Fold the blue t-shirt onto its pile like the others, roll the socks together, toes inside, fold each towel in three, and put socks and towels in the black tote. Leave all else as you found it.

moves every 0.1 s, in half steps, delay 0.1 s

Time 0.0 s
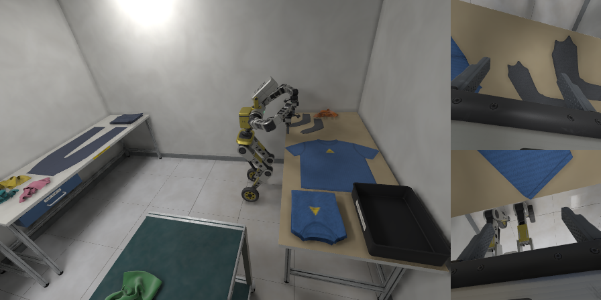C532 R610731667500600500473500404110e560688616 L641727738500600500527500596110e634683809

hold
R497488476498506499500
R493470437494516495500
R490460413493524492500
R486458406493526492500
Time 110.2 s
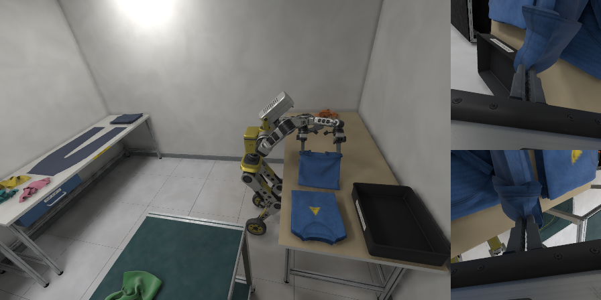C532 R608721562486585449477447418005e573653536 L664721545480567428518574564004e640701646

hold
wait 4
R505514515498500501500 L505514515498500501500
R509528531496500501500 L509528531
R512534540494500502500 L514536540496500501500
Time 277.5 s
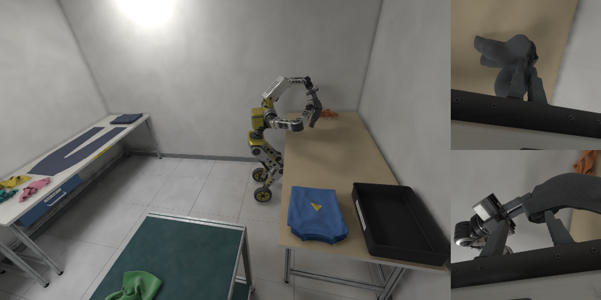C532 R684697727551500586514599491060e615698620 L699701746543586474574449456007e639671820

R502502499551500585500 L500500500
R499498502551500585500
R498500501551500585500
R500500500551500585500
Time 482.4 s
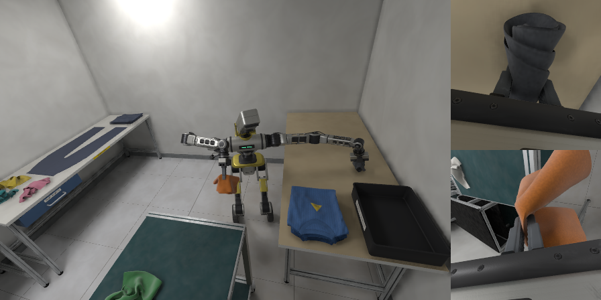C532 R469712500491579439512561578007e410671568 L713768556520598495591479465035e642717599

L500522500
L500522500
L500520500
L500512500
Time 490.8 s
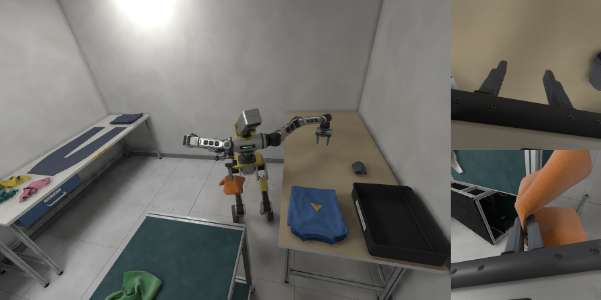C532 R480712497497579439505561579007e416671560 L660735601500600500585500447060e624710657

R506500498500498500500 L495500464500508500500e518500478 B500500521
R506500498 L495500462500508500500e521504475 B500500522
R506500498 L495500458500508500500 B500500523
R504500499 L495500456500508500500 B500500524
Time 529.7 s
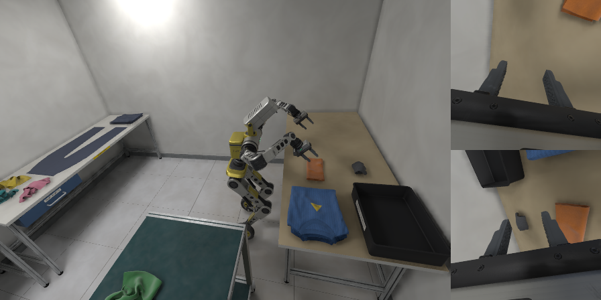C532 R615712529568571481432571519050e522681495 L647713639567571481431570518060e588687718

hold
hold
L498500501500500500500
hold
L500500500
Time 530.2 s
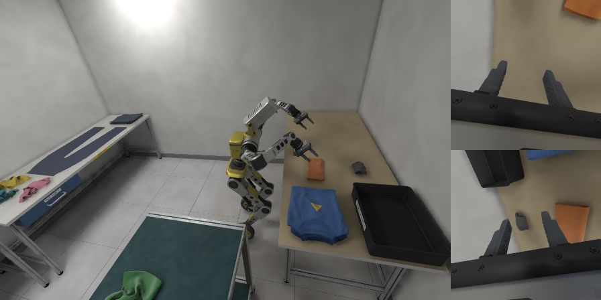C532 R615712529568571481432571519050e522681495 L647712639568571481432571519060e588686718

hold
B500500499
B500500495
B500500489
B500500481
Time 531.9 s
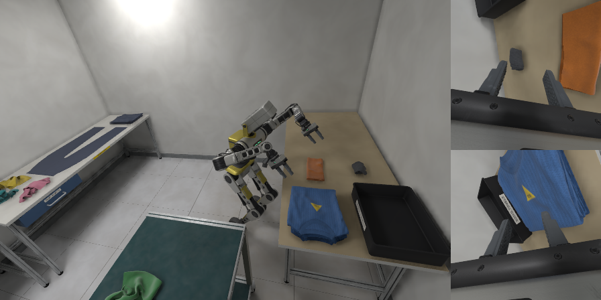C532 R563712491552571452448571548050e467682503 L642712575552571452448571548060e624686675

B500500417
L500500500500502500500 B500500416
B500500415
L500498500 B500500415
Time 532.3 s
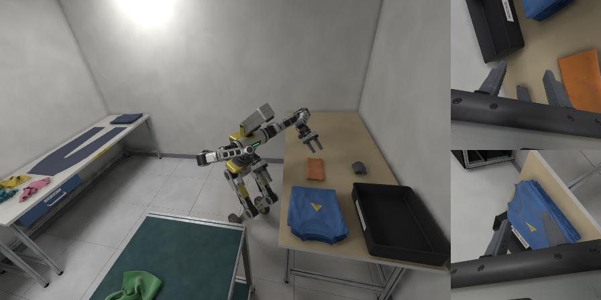C532 R530712483538571440462571559050e440682518 L627712544537571440462571560060e635686646

B500500416
B500500418
B500500420
B500500422
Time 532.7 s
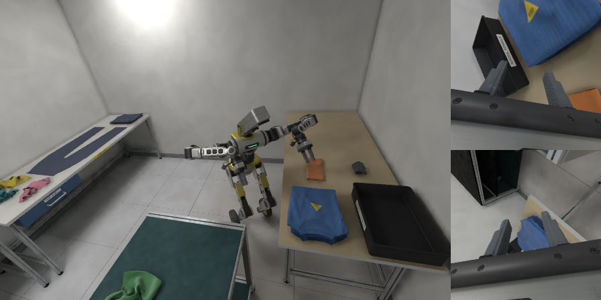C532 R496712483522570433478571567050e418682539 L605712518521571433478571567060e638686614

B500500425
B500500429
B500500434
B500500439
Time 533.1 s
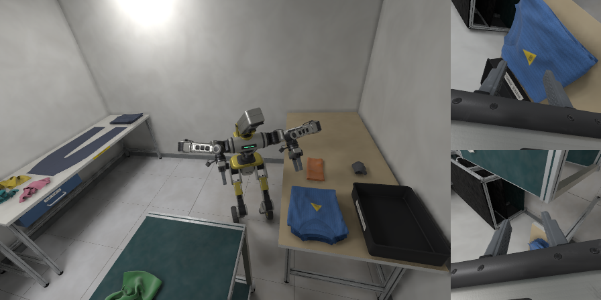C532 R467712490507570429493571570050e402682563 L581712500506571430494571571060e634686586

B500500444
B500500449
B500500455
R502500499 L502500501 B500500462
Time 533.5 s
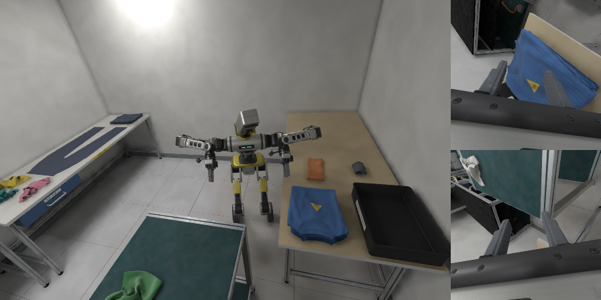C532 R446712499495570429505571570050e395682582 L561712491494571430505571571060e627686566

B500500469
B500500476
B500500483
R501500498 L502500499500498500500 B500500490
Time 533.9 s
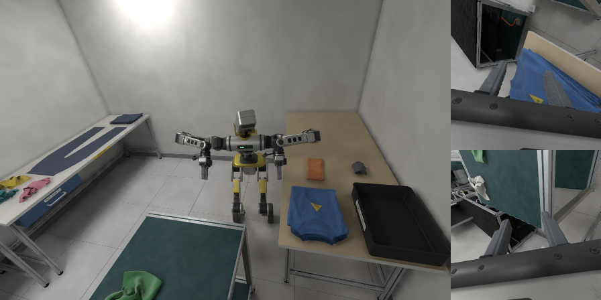C532 R437712506489570430511571570050e392682594 L550712487488571430512571570060e622686555

hold
hold
hold
hold
hold
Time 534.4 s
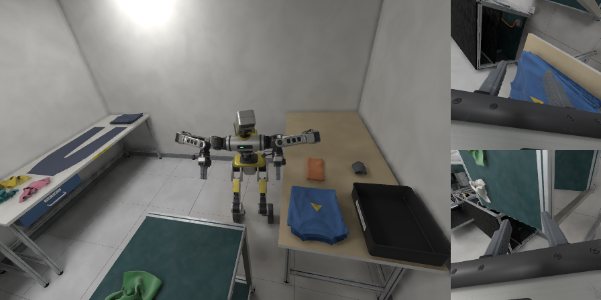C532 R436712506488571430512571570050e392681596 L549712487488571430512571570060e620686553

B500500496
B500500488
B500500477
R498500501 B500500467
L498500501 B500500458
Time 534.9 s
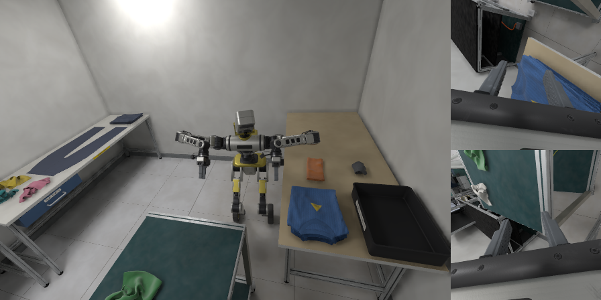C532 R432712509486571431514571569050e391681600 L544712485486571431514571569060e618686549

B500500450
R498500501 L498500499 B500500442
B500500435
R499500502 L498500501 B500500429
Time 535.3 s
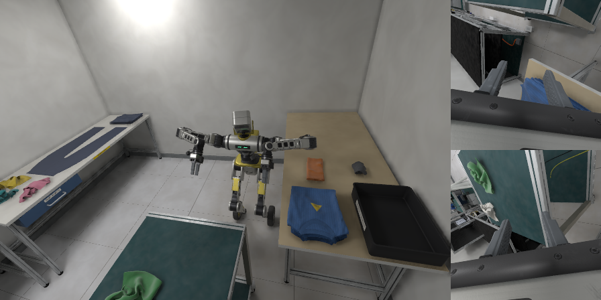C532 R417712522476571433524571566050e390682618 L525712482476571434524571567060e607686535

B500500424
B500500421
B500500420
B500500419
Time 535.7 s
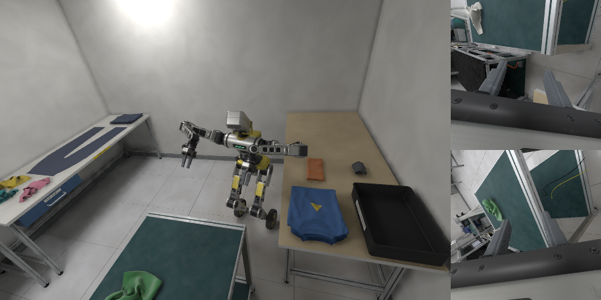C532 R398712546462570440538571559050e393682646 L494712483462571441538571560060e586686516

B500500420
B500500422
B500500426
B500500431
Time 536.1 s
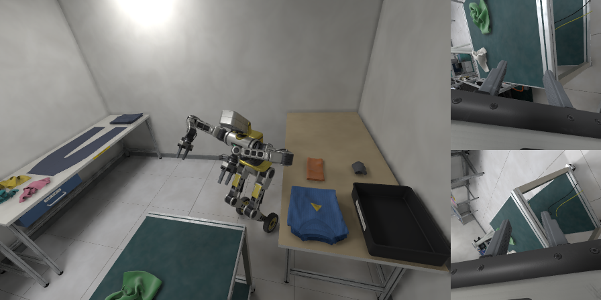C532 R384712576448570451551571548050e403682674 L462712492449571452552571549060e559686501

B500500437
B500500444
R499500498 B500500451
B500500460
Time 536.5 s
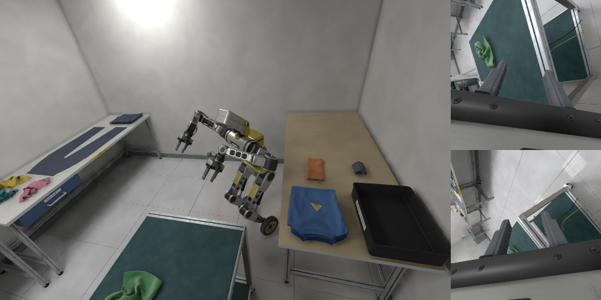C532 R378712602440570462560571537050e416682694 L439712504440571462560571538060e536686495

L502500499 B500500470
R501500498 B500500481
L501500498 B500500491
L501500498
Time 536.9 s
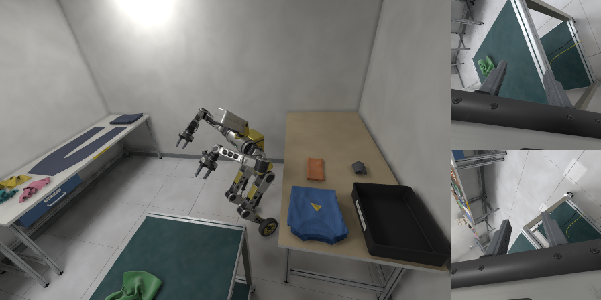C532 R377712614437570468563571531050e424682702 L429712511437571468563571532060e525686493

hold
hold
hold
B501500500
B507500500
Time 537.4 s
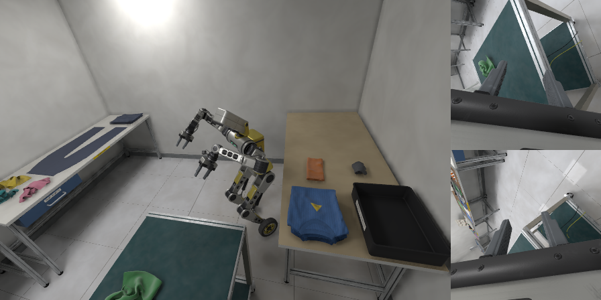C532 R378712614437571468563571531050e424681703 L429712511437571469563571532060e524686493

B517500500
B528500500
B539500500
B547500500
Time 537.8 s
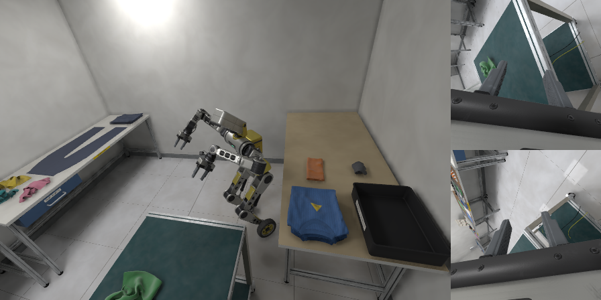C532 R372712612436570468563571531050e418681700 L423712508437571469563571532060e519686490

B555500500
B560500500
B564500500
B567500500
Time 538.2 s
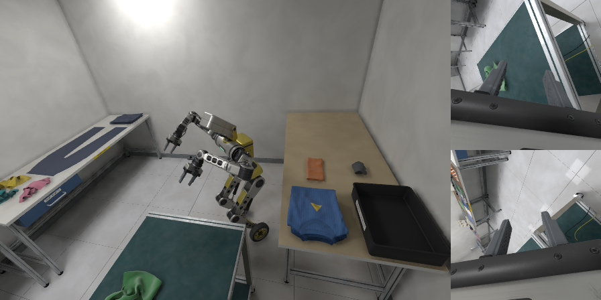C532 R351712601437570468563571531050e398681690 L402712498437571469563571532060e498686480

B568500500
B567500500
B563500501
B558500501
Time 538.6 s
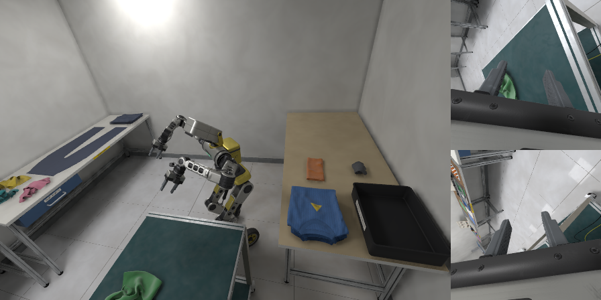C532 R325712588437571468563571531050e372681677 L376712485437571469563571532060e472686467

B552500500
B545500500
B536500500
B526500500
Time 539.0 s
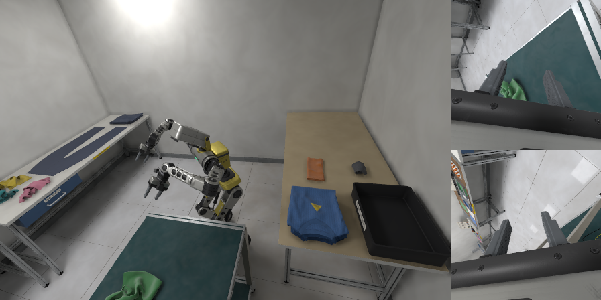C532 R304712578437571468563571532050e351681666 L355712475437571469563570532060e452686456

B515500500
B507500502
B507500514
B513500531
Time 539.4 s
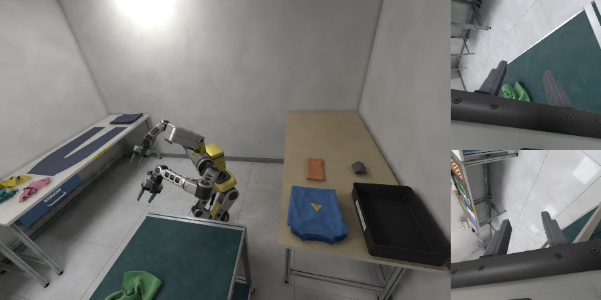C532 R297712574437571468563571532050e344681662 L349712471437571468563571532060e445686453

R499502496 L499502496 B519501543
B520501544
B515501532
B506500514
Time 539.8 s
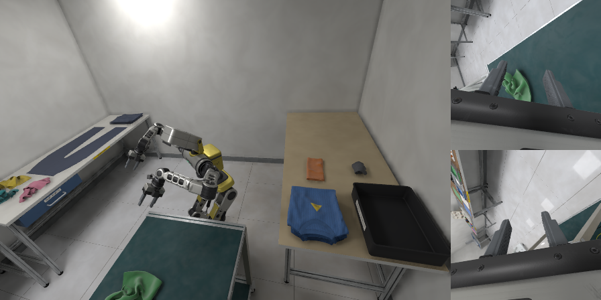C532 R293712556441571462559571538050e329681649 L355712459441571462559571539060e453687452

R499498504 B501500503
R501498504 L501498504 B500500501
B501500503
B502500505
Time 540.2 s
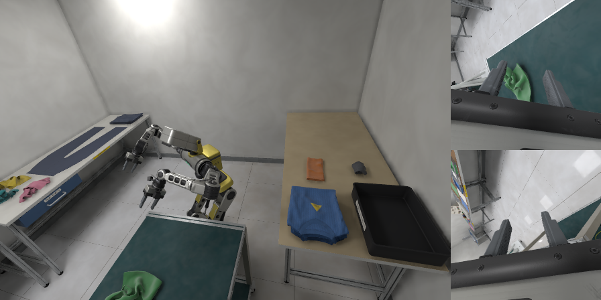C532 R292712551442571460558571540050e325681645 L357712456442571460558571540060e455686451

B503500507
B504500508
B505500510
B505500511
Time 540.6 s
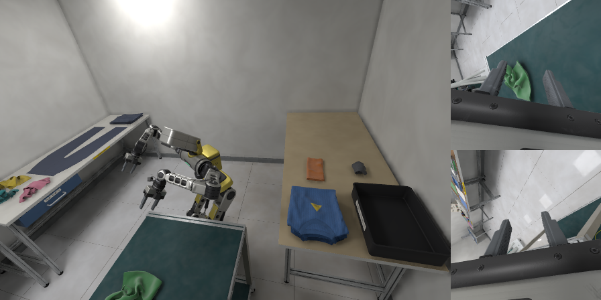C532 R292712548442571459557571541050e323681643 L358712454443571459557571541060e456686451

B505500512
B506500513
B506500515
B507500515
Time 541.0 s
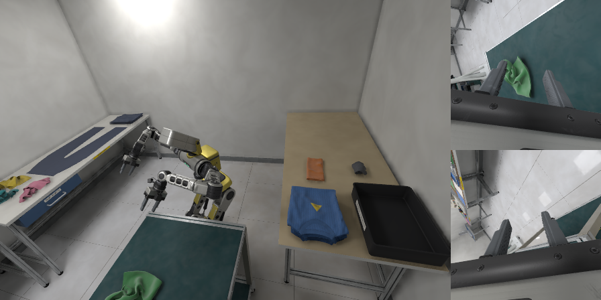C532 R291712542444571457556571543050e319681637 L361712451444571457556571543060e458686451

B507500516
B507500517
B507500517
B508500517
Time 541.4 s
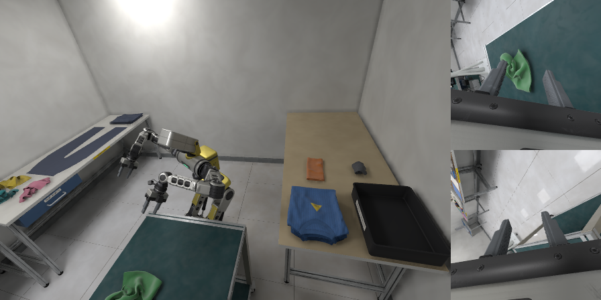C532 R290712534446571454554571546050e313681630 L364712446446571454554571546060e462686451

B508500518
B508500518
B508500518
B508500517
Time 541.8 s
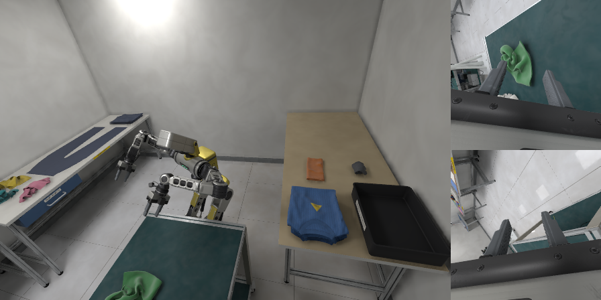C532 R289712525449571451551571549050e308681622 L368712441449571451551571549060e466686451

B507501517
B507501517
B507500517
B507500516
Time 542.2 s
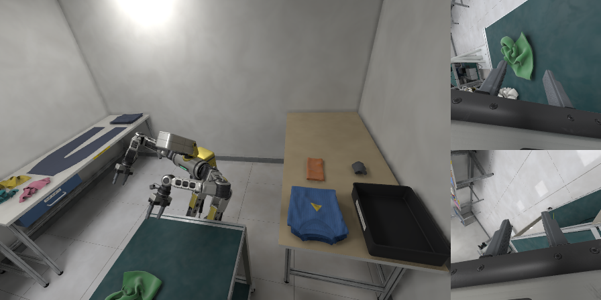C532 R290712516451571449549571551050e303681614 L373712436451571449549571551060e469686452

B507500514
B506500513
B505500513
B505500512
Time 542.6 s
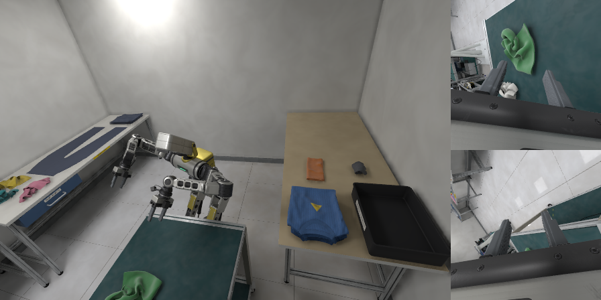C532 R290712508454571446546571553050e299681607 L377712432454571447546571554060e472686452

B505500511
B504500509
B503500508
B503500506
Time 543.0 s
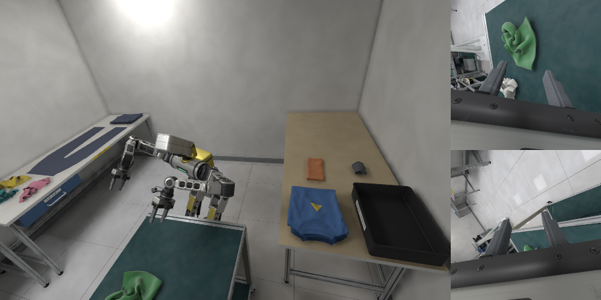C532 R290712502455571445545571555050e296681602 L380712429455571445544571555060e475686452

B502500505
hold
B501500502
hold
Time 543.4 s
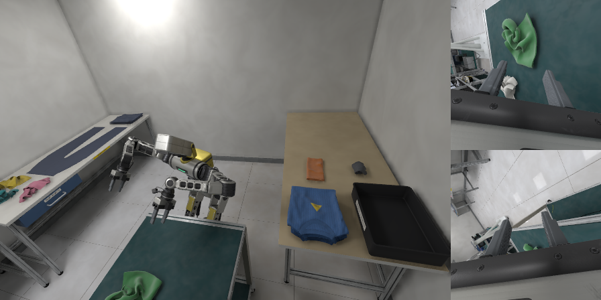C532 R291712500456571444544571555050e295681599 L381712428456571445544571556060e476686453

hold
hold
hold
hold
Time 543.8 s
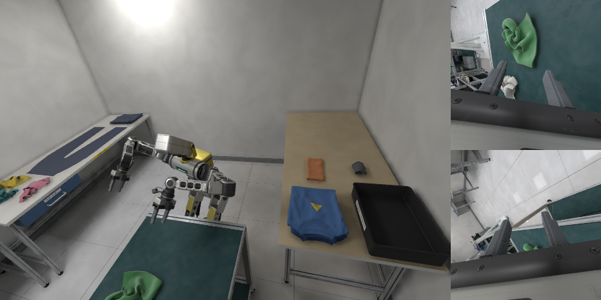C532 R291712499456571444544571555050e295681599 L381712428456571444544571556060e476686453

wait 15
L505506484505488509510
L512512465508478519500
L516514455508474520500
L516512457508474520500
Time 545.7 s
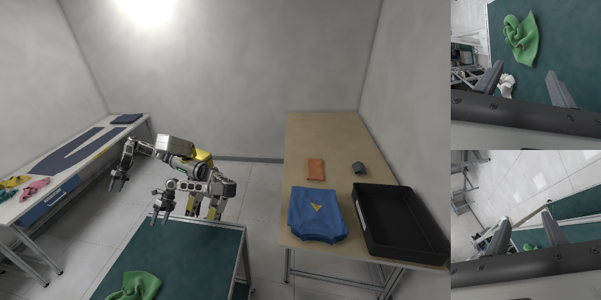C532 R291712499456571444544571555050e295681599 L382713425456570443534571561070e477688452

L514512458508474520500
L514514458509472522500
L514514458511472522500
L514512458510474520500
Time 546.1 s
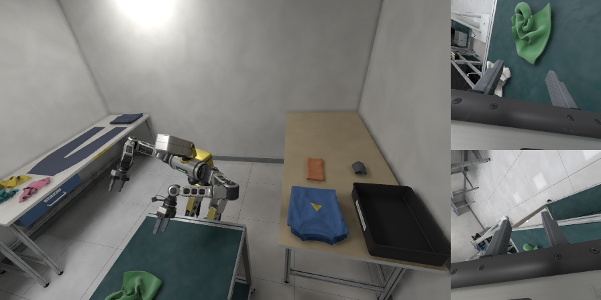C532 R291712499456571444544571555050e295681599 L386716415458567439509571570070e480693452

L514512458508474520500
L515514460508474520500
L517514459508474520500
L516512457508474520500
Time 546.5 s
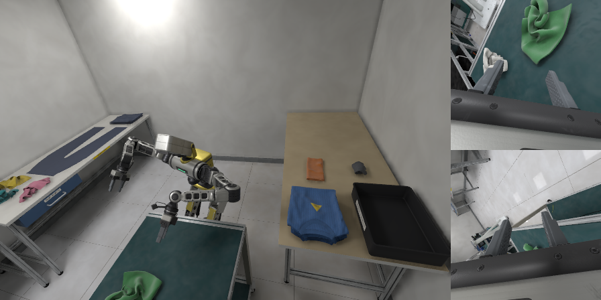C532 R291712499456571444544571555050e295681599 L389719406460565435485565575070e481696452

L514512458509472522500
L515514460509472522500e500502500
L515514460508474520500
L515512460508474520500
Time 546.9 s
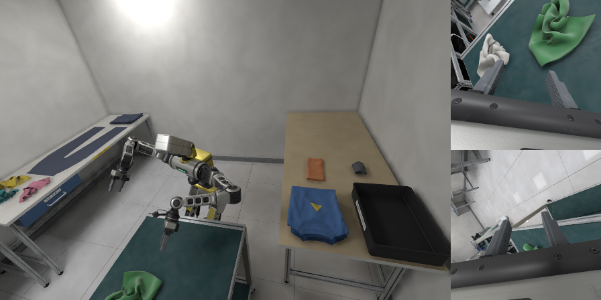C532 R291712499456571444544571555050e295681599 L392722397463563432459555573070e482698452

L515514460510474520500
L516514457508474520500
L516514457508474520500
L515514460508474520500
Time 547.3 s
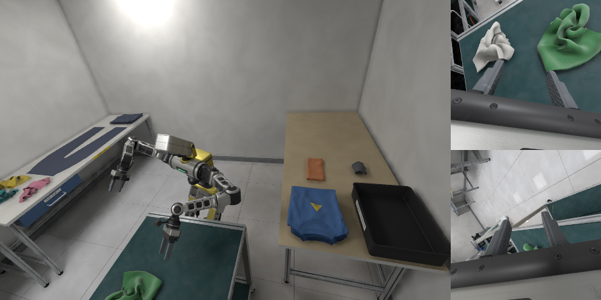C532 R291712499456571444544571555050e295682599 L396725388467562429438543566070e481699451

L515514460509474522500
L515514460509472522500
L517514459510472520500
L515514460510474520500
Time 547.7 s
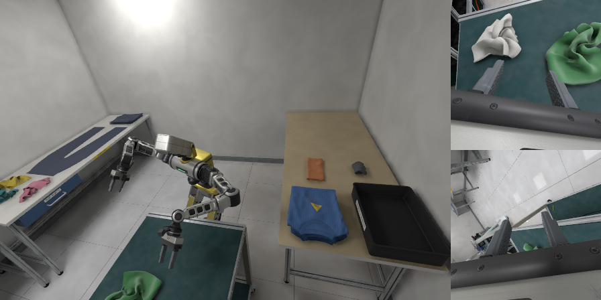C532 R291712499456571444544571555050e295681599 L399728380472562427420527554070e480701450

L515516460508474520500
L517514459508474520500
L517514459508474520500
L514512464508476520500
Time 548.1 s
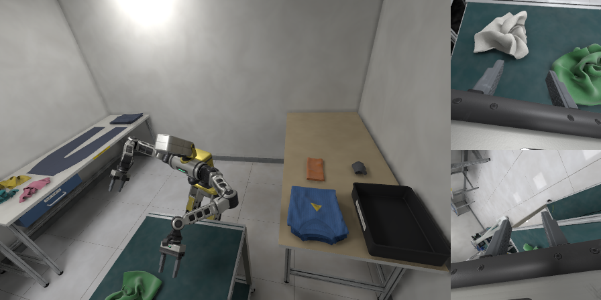C532 R291712499456571444544571555050e295681599 L403731371477564426408510538070e477702448

L508510479506484513500
L504502493501494504500
hold
hold
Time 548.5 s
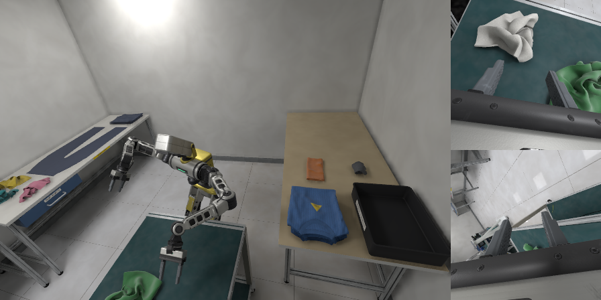C532 R291712499456571444544571555050e295681599 L405733366479565427404500527070e475703448

L508508493502492512466e504500501
L516516485503482524500e509502503
L521518481504478528500e511510503
L520518483504478528500
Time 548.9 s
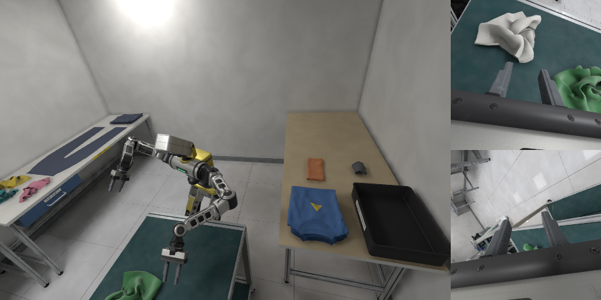C532 R291712499456571444544571555050e295681599 L406735364479563426403491521036e476703448

L520518483504478528500
L522518483504480528500
L520518483504480528500
L520518483506478527500
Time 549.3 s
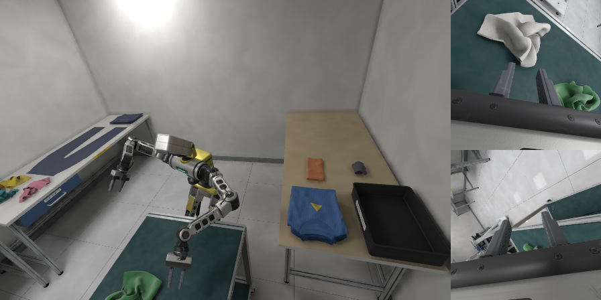C532 R291712499456571444544571555050e295681599 L411739360477561424405470504036e478706449

L520518483506478527500
L520518483504480528500
L522518483504478528500
L522518483504478528500
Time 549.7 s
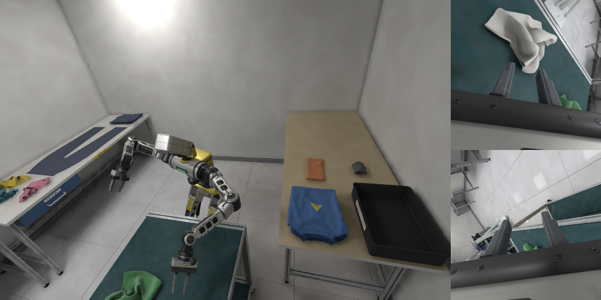C532 R291712499456571444544571555050e295681599 L415743357477559423414451488036e480709449

L520518483504478528500
L522520483504478528500
L520518483504480528500
L520518483504480528500
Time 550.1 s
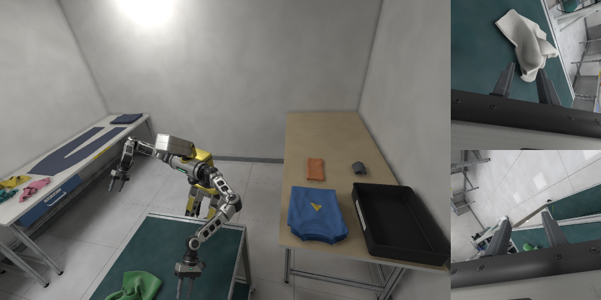C532 R291712499456571444544571555050e295681599 L420747353478557421429435473036e481711449

L520518483504478528500
L522518483504478528500
L522518483504480526500
L520520483504480526500
